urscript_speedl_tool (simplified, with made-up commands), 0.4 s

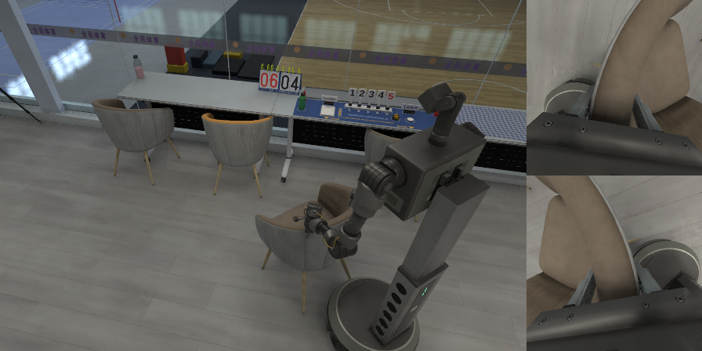R 553 1494 1389, -10 99 13, 95 13 -29, 63. L 241 1494 1194, -7 99 14, 16 -13 98, 63. Base. Camera 2269, 0 67 74, 100 0 0

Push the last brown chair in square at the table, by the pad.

right: speedl(in_tool([0.000, 0.000, 0.000, 0.00, 0.00, 0.00]), a=5)
right: rq_move(186)
left: speedl(in_tool([0.000, 0.000, 0.000, 0.00, 0.00, 0.00]), a=5)
left: rq_move(186)
set_base([0.018, 0.000, 0.031])
